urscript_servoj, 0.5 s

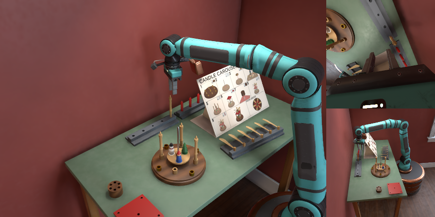R joints -13 9 84 0 87 126, 732 160 224, -1 0 -100, 92 -39 -1, 33. Camera -178 1022 961, 63 -55 -56, -68 -74 -4
servoj([-0.2320, 0.1583, 1.4742, 0.0056, 1.5128, 2.2038])
rq_move(178)

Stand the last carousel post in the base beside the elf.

servoj([-0.1849, 0.2270, 1.4584, 0.0003, 1.4541, 2.1580])
